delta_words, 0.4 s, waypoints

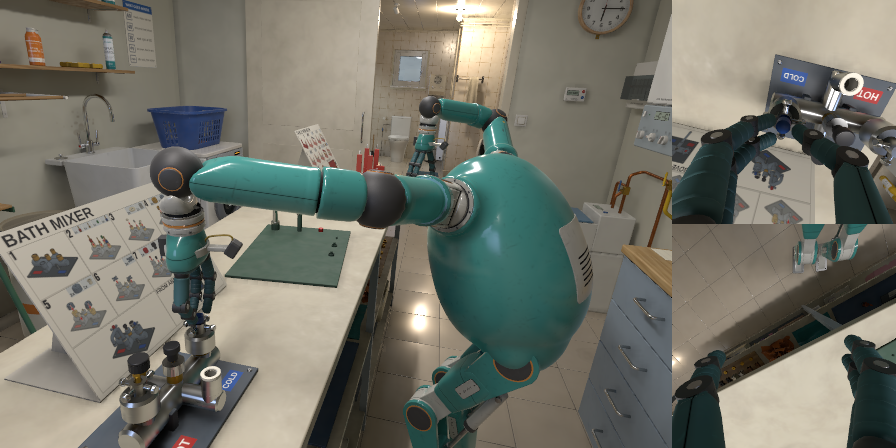R 320 300 1439, 1 100 1, -65 1 -76, 126, tips 0 -75 146, 12 74 147, -12 74 147. L -213 365 594, 2 100 8, -6 8 -99, 16, tips 0 17 145, 12 -17 147, -12 -15 146. Base. Camera 501, 1 33 95, 100 -5 0

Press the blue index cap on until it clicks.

R right 0 L right 2 up 13 away 18 open 1t500500500i500500500m500499500 B500500500
